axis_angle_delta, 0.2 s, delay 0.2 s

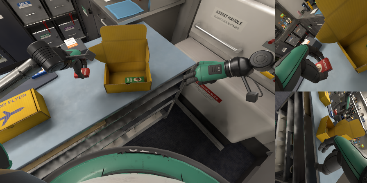R 428 -211 108, 34 9 -93, -4 100 8, 39, tips 15 20 124, 24 74 126, 6 74 125, -10 40 66, -22 39 60. L 437 262 136, 7 2 -100, -98 -19 -7, 38, tips 14 -19 124, 24 -72 125, 6 -72 126, -10 -43 56, -22 -42 51. Base. Head 4 56. Camera 82 5 557, 54 4 -84, 7 -100 0

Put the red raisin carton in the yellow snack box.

right position: 0.0 0.0 0.0; rotation: 0.99 0.06 0.16 0.1; gripper: 4.0; thumb: 0.0 0.0 0.0; index: 0.0 0.0 0.0; middle: 0.0 0.0 0.0; ring: 0.0 0.0 0.0; little: 0.1 0.0 0.0
left position: 3.2 -11.9 -1.2; rotation: -0.14 -0.40 -0.91 2.3; gripper: 2.3; thumb: 0.0 -0.9 -0.1; index: -0.1 0.3 0.0; middle: -0.1 0.6 -0.2; ring: 0.0 0.0 0.0; little: 0.0 0.0 0.0
base: 0.0 0.0 0.0
